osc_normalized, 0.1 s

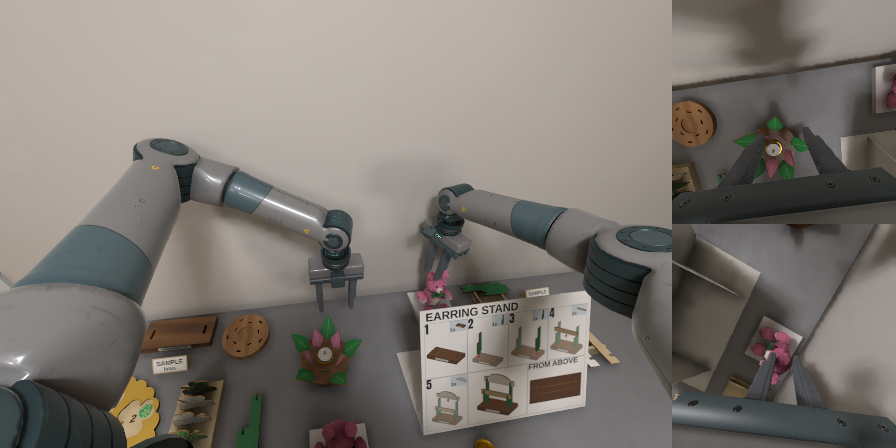R 756 -21 160, 1 0 -100, 63 78 0, 30. L 536 208 151, 0 0 -100, 52 -86 0, 69. Base. Camera 138 36 750, 74 32 -60, 39 -92 0

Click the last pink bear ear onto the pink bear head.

[0.000, 0.001, 0.114, 0.000, 0.000, 0.000, 0.53, 0.000, 0.000, 0.000, 0.000, 0.000, 0.000, -0.08, 0.000, 0.000, 0.000]
